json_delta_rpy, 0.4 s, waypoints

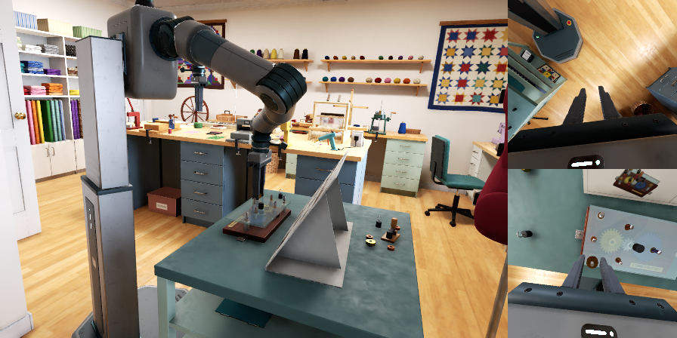R 315 -373 66, 0 0 -100, -88 -48 0, 37. L 440 279 339, 0 0 -100, 21 98 0, 31. Base. Camera -433 -1224 442, 63 74 -24, 77 -64 4

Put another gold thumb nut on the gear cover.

{"right": {"position": {"x": 8.1, "y": -2.9, "z": 42.0}, "rotation": {"roll": -0.1, "pitch": -0.4, "yaw": 2.0}}, "left": {"position": {"x": 0.1, "y": 0.0, "z": 0.1}}, "base": {"forward": -0.1, "left": 0.1, "turn_left": 0.0}}
